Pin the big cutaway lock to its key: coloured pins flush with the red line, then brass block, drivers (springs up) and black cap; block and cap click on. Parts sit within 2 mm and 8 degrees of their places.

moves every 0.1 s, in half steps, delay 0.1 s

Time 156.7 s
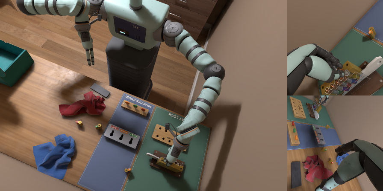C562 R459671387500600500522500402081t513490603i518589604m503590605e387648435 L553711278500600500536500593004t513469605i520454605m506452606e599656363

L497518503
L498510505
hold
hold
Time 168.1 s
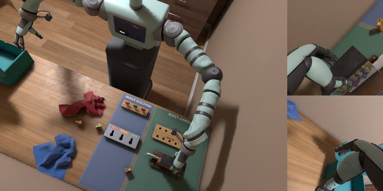C562 R391671397500600500437500422081t513490603i518589604m503590605e381642485 L561713273500600500536500593037t512485604i519436605m504436605e598659362

hold
L495500504507500495500
L493506503512502493500
L494506502508502494500
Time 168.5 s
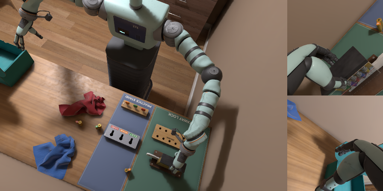C562 R391671397500600500437500422081t513490603i518589604m503590605e381642485 L560713273501600502536498593037t511485604i519436605m504436605e597659361

L499506503
R502498504 L506504504
L509500507
L508500508495500504500
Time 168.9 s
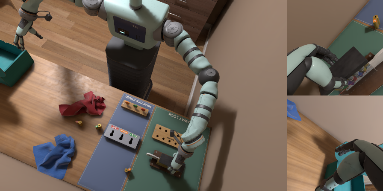C562 R391671397500600500437500422081t513490603i518589604m503590605e381642486 L560715273504600506537493593037t511485604i519436605m504436605e595660360

L505502507491500508500
L502500506492500506500
L501498502e497496499
L499498503
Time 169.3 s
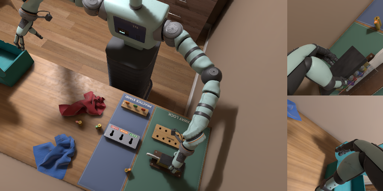C562 R391671397500600500437500422081t513490603i518589604m503590605e381642486 L560716274500600501537499593037t512485604i519436605m504436605e598660362

hold
hold
hold
L501506502
